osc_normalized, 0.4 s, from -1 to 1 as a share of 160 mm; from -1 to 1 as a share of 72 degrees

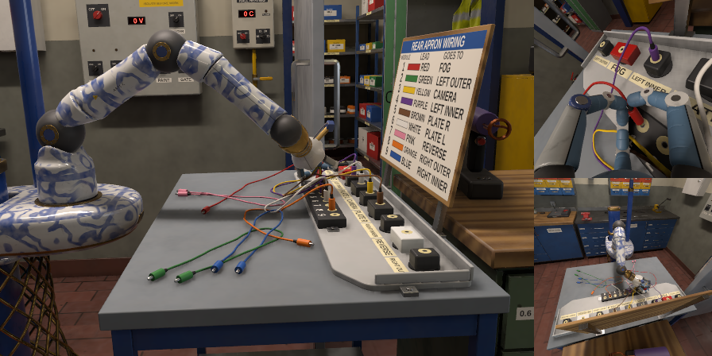R 711 102 921, 42 75 -50, 15 -61 -78, 4, tips 0 -3 133, 13 8 133, -11 6 132. Base. Camera 520 -1242 1203, 3 97 -22, 100 -4 -3

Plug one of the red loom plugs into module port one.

[-0.047, -0.083, 0.000, -0.144, 0.086, 0.001, 1.00, 0.000, 0.000, 0.000, 0.000, 0.000, 0.000, 0.000, 0.000, 0.000, 0.000, 0.000, 0.000]
